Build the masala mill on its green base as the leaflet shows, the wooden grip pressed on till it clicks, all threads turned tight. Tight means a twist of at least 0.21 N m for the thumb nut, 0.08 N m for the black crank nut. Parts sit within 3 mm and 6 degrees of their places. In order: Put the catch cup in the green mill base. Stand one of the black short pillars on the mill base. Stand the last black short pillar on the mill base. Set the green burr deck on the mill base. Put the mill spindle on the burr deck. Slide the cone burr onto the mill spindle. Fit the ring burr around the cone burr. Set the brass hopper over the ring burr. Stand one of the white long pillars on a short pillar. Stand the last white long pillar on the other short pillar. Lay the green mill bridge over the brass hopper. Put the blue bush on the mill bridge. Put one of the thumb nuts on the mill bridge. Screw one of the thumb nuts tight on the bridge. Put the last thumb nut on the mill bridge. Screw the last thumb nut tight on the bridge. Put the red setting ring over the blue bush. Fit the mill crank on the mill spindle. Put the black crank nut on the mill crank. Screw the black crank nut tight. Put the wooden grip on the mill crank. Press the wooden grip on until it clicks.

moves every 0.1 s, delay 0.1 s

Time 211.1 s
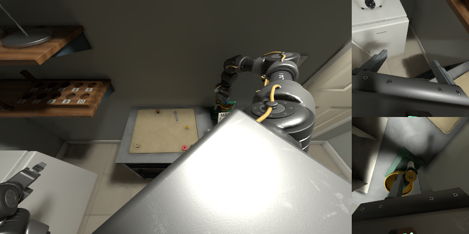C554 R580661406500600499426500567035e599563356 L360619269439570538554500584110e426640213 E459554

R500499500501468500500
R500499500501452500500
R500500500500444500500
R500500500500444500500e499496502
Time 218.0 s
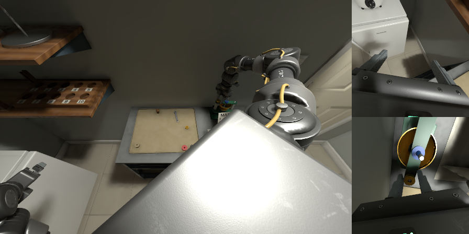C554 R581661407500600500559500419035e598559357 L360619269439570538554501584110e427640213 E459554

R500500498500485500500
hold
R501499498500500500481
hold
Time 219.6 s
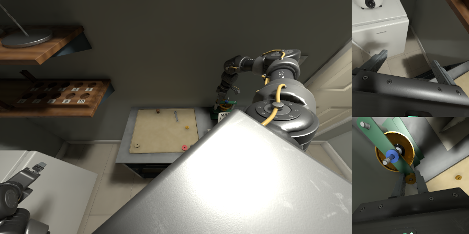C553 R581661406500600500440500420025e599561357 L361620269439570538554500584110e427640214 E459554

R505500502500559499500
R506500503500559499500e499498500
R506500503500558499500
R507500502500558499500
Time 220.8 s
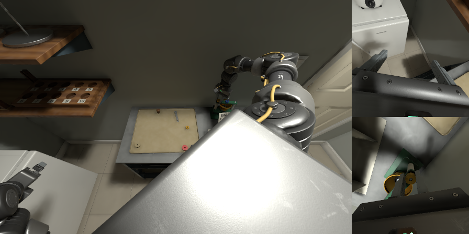C554 R580661406498600499426499567025e599563356 L361620269439570538554500584110e428640213 E459554

R511501500500501498510
hold
L503498500
hold
R507500498500490498500 L501499499
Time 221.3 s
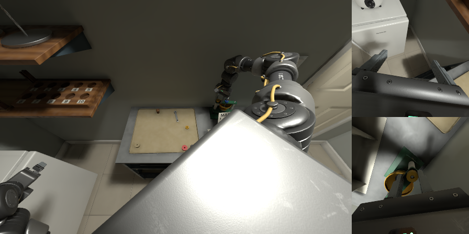C554 R580661407499600500425499567037e599563356 L361619269439570538554500584110e427640213 E459554

R506500497500470498500
R506500496500452498500
R505500496500445498500 L501499498
R506500496500443499500 L502499499
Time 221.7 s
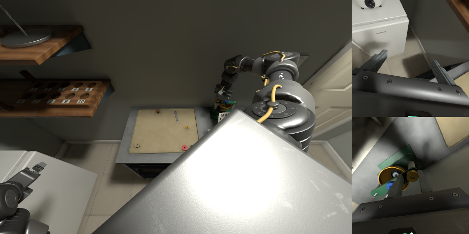C554 R581661407500600501402500520036e599563356 L361620269439570538554500584110e427640213 E459554

R506500496500443499500
R506500497500444499500e501494500 L501499499
R506500497500444498500
R505500498500445499500
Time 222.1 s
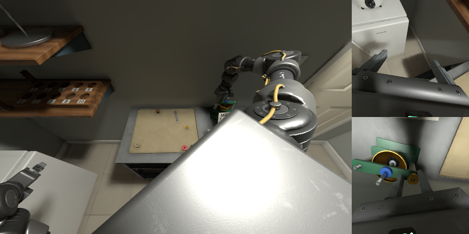C554 R581662406500600501416500446035e599561356 L361620269439570538554500584110e427640213 E459554

R503500499500444499500
R501500500500443499500
R499500500500444499500
R498499500500444500500
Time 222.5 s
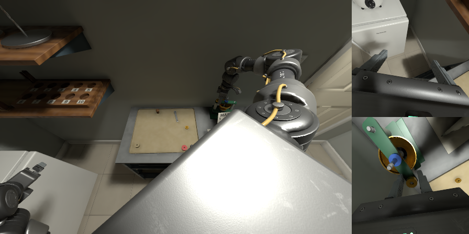C554 R582662406500600501478501402035e599561356 L360620269439570538554500584110e427641213 E459554

R499499499500444500500
R501500498500444500500
R501500496499443500500
R500500494499454500479
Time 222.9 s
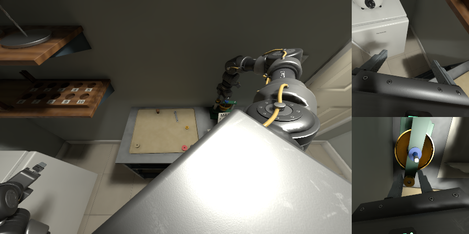C554 R582662407499600502551502414037e599560355 L360620269439570538554501584110e426640212 E459554

R500500493499474499500
hold
hold
R509499494 L503498499
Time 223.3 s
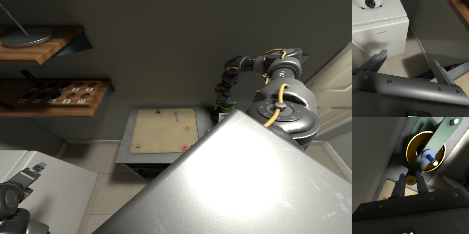C554 R581662406499600501569502428025e600560356 L361620269439570538554500584110e428640212 E459554

L503498500
R510499495499513499500
R510499495499533499500e502497499
R510499495499550499500
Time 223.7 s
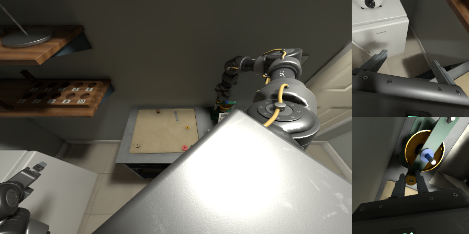C554 R581662406499600501556502417025e600560355 L361620269439570538554500584110e427640213 E459554

R509499496499557499500 L502498498
R508499498499558499500 L502498498
R508499499499559498500
R508499500499559498500
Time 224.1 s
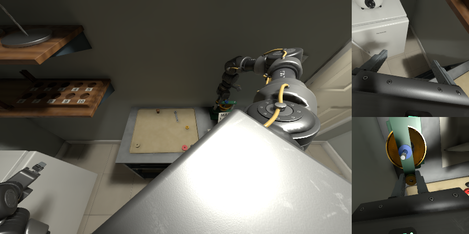C554 R581661406499600501484501401025e600560356 L361619269439570538554500584110e427640214 E459554

R508500501500559498500
R509500501500559498500
R510499501500559499500 L502499500
R510499501500560499500
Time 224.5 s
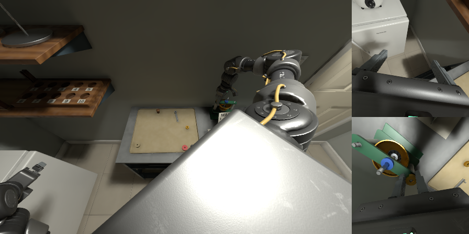C554 R581661405499600500420500440025e600561356 L361620269439570538554500584110e428640214 E459554

R511500501500560498500e500500500
R512501501500560498500e499498502
R513501502500560498500
R514501502499560498500
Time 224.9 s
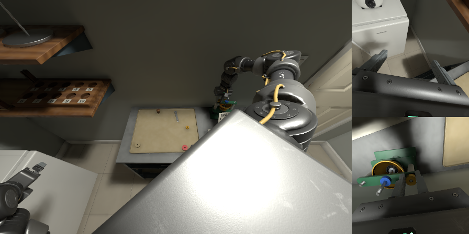C553 R580661406498600500401498514025e601562356 L361620269439570538554500584110e428641213 E459554

R514502501499560497500
R515503500499548497500
R516503499499527496500
L504498501
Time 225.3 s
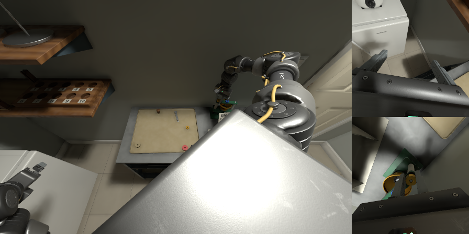C553 R580661406497600500426498567025e601563356 L361620269439570538554500584110e428641213 E459554

hold
hold
R517503498500503496510
hold
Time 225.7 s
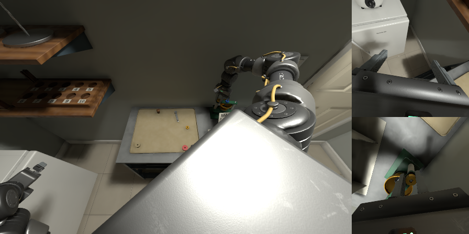C554 R580661406497600500427498568025e601563356 L361620269439570538554500584110e428640213 E459554

hold
L503498499
R512501494499498497500
R511501494499480497500
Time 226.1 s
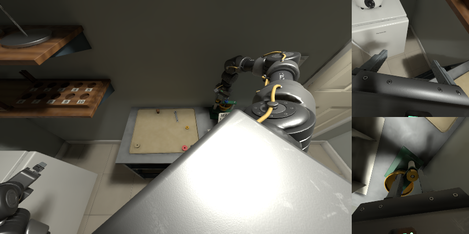C554 R580662406499600501427498568038e600563355 L361620269439570538554500584110e427640212 E459554

R512501494499460497500
R512501494499448497500
R512501494499445497500
R512501494500444497500
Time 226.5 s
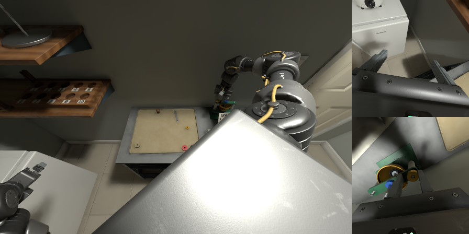C554 R581662406499600501401499511038e600562355 L361620269439570538554500584110e428640212 E459554

R513501493500444497500
R513501494500444497500
R513501496500445497500
R511502499500445497500
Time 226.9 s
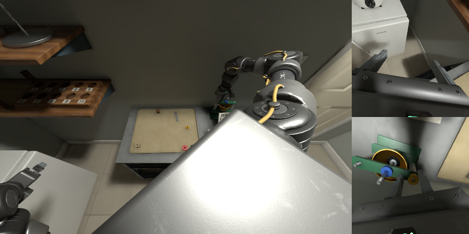C553 R582662406500600501421501439036e601561355 L361620269439570538554500584110e427641213 E459554

R507502501500444498500
R500502501500443499500e499495501
R498500501500443499500 L498501499
R498499500500443499500
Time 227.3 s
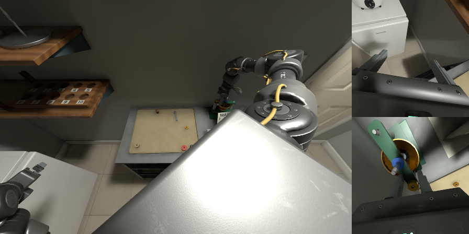C554 R583662406500600502485502401035e600560355 L360620269439570538554501584110e427640213 E459554

R499499499500443500500
R501500499500443500500 L501499500
R500501497499447500479
R498500494499465500500
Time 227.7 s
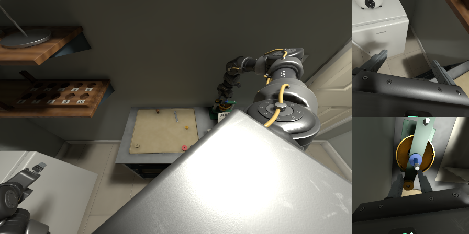C554 R583662407499600502562502422036e599559354 L360619269439569538554501584110e426640212 E459554

R497500492499484500500 L497501498
hold
hold
hold
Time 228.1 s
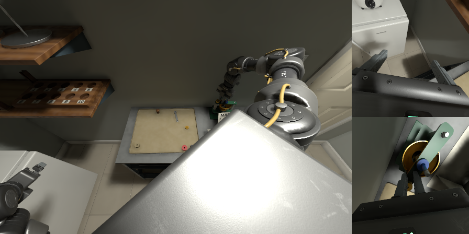C554 R584662406499600503567503426016e600559355 L360619269439570538554501584110e426640213 E459554

R495502495498503501500
R495501494498521501500
R494500494499540501500
R493499494499553501500
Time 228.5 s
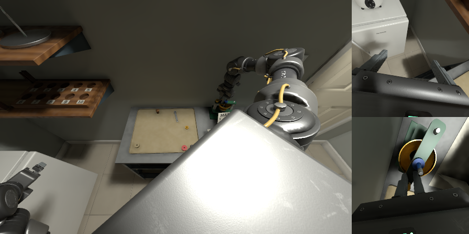C554 R584662406500600502546502411015e600560354 L360619269439569538554501584110e426640213 E459554

R495500497500556501500
R496500499500557501500
R498500501500557501500e498499502
R500500501500557501500
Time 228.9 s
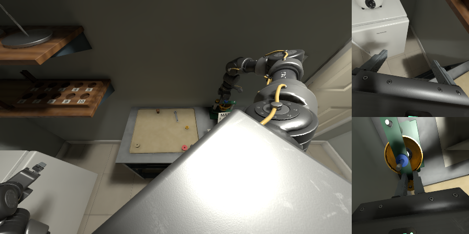C554 R584662405501600502471502404015e601560355 L360619269439570538554500584110e427640213 E459554

R501500500500557500500
R500500500500557500500
R498500501500557500500 L500500500
R497500503500556500500
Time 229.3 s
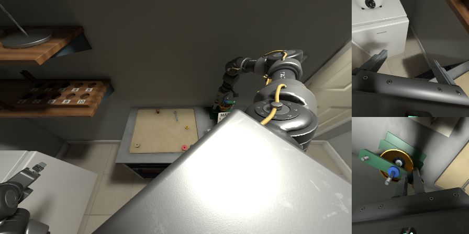C553 R584662405502600500408502461015e600561356 L360619269439569538554500584110e426641214 E459554

R497500504501556501500
R496500505502556501500
R495501506502557501500
R493500505501556501500 L499501501
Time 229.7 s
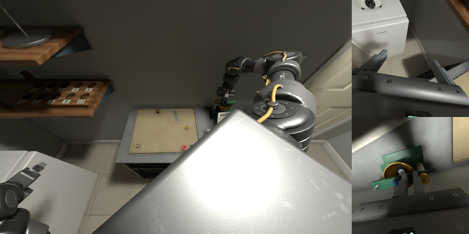C553 R585662405502600499403502526014e600563355 L360619269439569538554500584110e426641213 E459554

R493501504500553501500
R493501502500535501500
R494501505501515501500
R495501506 L499501503
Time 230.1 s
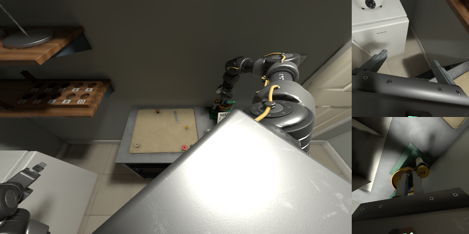C553 R585662405502600498428503569013e599564356 L360619269439569539554500584110e426641214 E459554

hold
hold
R493501505501500501500
R493501505501500501497
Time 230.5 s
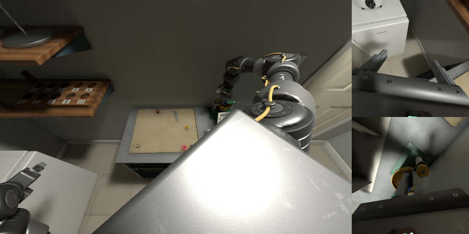C553 R585662405502600498428503570013e599564356 L360619269439569538554500584110e426641214 E459554

R494501504
R495501503501500501493
R497501501
R500500498
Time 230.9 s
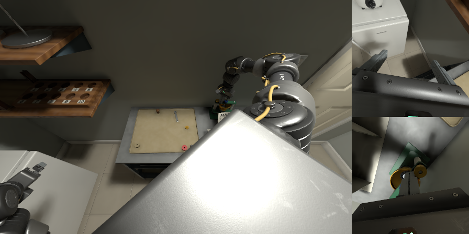C554 R585662404502600498429503570001e600564355 L361620269439570538554500584110e427640213 E459554

R501498498
R501495498
R501489499 L500500501
R501485499
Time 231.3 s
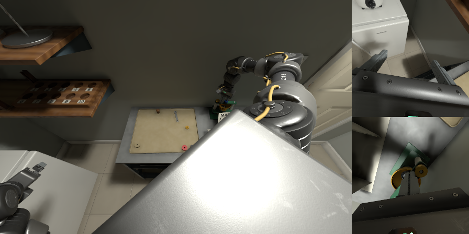C554 R585661404502600499429502570002e601562354 L361619269439570538554500584110e426640213 E459554

R500484500
R500487499 L500500499
R499492500 L500500498
L500500499
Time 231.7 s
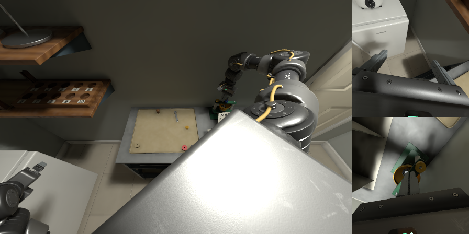C554 R585655404502600499429502570002e603560353 L361620269439570538554500584110e427641213 E459554

hold
hold
hold
R499500500500493500505
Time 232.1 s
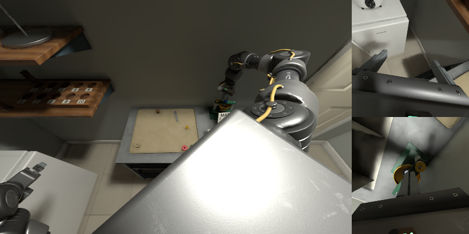C554 R585655404501600499429502570002e603560353 L361620269439570538554500584110e427641213 E459554

R499500500500486501506
R498500501500475501500
R498500501500466501505e499496502
R497500501500458500500
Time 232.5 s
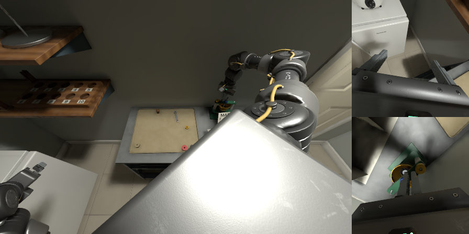C554 R584655404501600499410501544011e602560354 L361619269439570538554500584110e427640213 E459554

R496499502500454501503
R496500501499451501500
R496500501499451501504
R496500501500450500500
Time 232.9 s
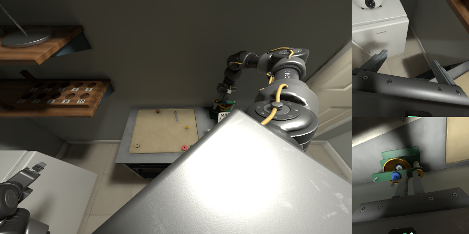C554 R583655405500600499402500481018e601559355 L361619269439570538554500584110e427640213 E459554

R496500502500451500503
R496500502500450501500
R496500502500451501504
R497500501500451501500
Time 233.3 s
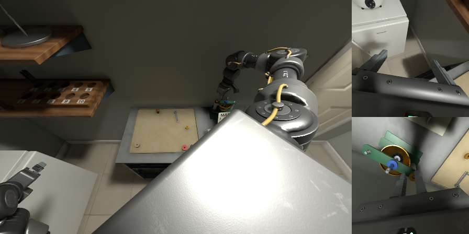C554 R581655406500600499435499424025e601559355 L361619269439570538554500584110e427640213 E459554

R497500501500451500503
R496500501500450500500
R496500502500450500504
R496500502500450500500e496495503
